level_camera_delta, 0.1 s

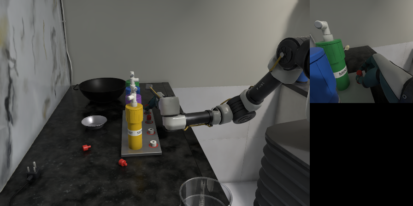R -32 452 1081, -60 64 48, 38 -30 87, 5, tips 17 34 124, 17 63 125, 7 45 63, -10 43 56, -22 42 51. Base. Camera 503, 0 37 93, 100 0 0

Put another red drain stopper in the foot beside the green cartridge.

R499504496499500500495t501516494i502481493m500500501r500500500l500500501 B500500500
